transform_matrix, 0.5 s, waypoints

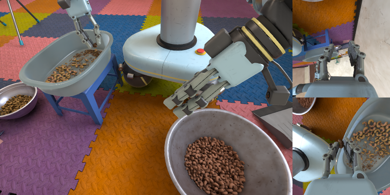R 313 -230 362, 16 32 -93, 50 -84 -20, 15. L 502 121 398, 22 -58 -78, 97 2 25, 44. Camera 709 148 633, -60 -28 -74, -38 92 -4
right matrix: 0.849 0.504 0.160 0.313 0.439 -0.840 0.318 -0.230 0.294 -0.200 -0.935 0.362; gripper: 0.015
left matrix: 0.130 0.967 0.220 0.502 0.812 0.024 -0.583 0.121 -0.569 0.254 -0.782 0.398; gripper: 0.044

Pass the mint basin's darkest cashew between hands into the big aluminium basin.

right matrix: 0.865 0.422 0.272 0.451 0.150 -0.734 0.662 -0.082 0.479 -0.532 -0.698 0.364; gripper: 0.011
left matrix: 0.180 0.945 0.273 0.501 0.681 0.081 -0.728 0.074 -0.710 0.317 -0.629 0.393
